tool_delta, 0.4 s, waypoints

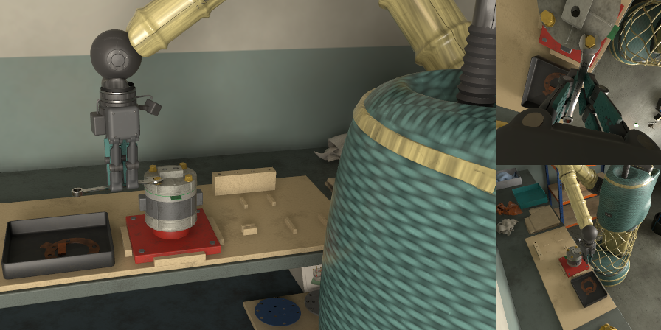R -219 463 1028, 0 100 -1, 42 -1 -91, 14. Base. Camera 642, 1 38 92, 100 -3 0

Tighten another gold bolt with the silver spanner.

R501489500501500511486
